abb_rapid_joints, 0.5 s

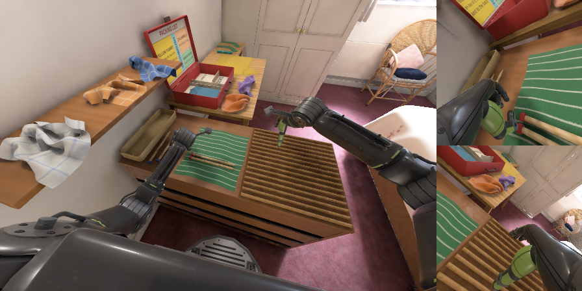R joints 72 37 -74 96 45 -76 58, 580 -147 868, 0 0 -100, 100 0 0, 96, tips 15 -12 123, 21 106 124, 4 106 125, -13 107 122, -28 104 102. L joints 21 16 -18 97 -9 -89 53, 528 266 729, 2 1 -100, -78 -62 -2, 11, tips 17 -29 107, 17 -65 108, 7 -43 74, -10 -40 66, -21 -39 60. Torso joints 352. Base. Head 12 50. Camera 98 16 1316, 63 13 -77, 21 -98 0
T_ROB_R: MoveAbsJ [72.3,36.6,-73.5,95.6,45.4,-76.3,58.1], vmax, fine, tool0;
T_ROB_R: g_MoveTo 96.0;
T_ROB_R: Set_thumb [14.9,-12.1,123.1];
T_ROB_R: Set_index [21.1,105.6,124.2];
T_ROB_R: Set_middle [4.0,106.3,125.3];
T_ROB_R: Set_ring [-12.5,106.7,121.6];
T_ROB_R: Set_little [-28.1,104.4,102.2];
T_ROB_L: MoveAbsJ [20.9,16.2,-17.8,97.4,-9.2,-89.5,53.1], vmax, fine, tool0;
T_ROB_L: g_MoveTo 10.5;
T_ROB_L: Set_thumb [17.2,-28.6,106.6];
T_ROB_L: Set_index [17.4,-65.0,107.9];
T_ROB_L: Set_middle [6.6,-43.3,73.7];
T_ROB_L: Set_ring [-9.9,-40.3,66.1];
T_ROB_L: Set_little [-21.5,-39.4,59.6];
Set_torso [351.6];
Set_base [0.0,0.0,0.0];
Set_head [11.9,50.0];

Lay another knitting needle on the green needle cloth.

T_ROB_L: MoveAbsJ [24.0,14.6,-13.9,90.4,-16.6,-93.7,62.1], vmax, fine, tool0;
T_ROB_L: g_MoveTo 10.9;
T_ROB_L: Set_thumb [17.4,-28.3,106.5];
T_ROB_L: Set_index [17.4,-64.8,107.9];
T_ROB_L: Set_middle [6.6,-43.3,73.0];
T_ROB_L: Set_little [-21.0,-39.5,59.0];
Set_base [-0.2,0.0,0.0];
Set_head [11.8,50.0];
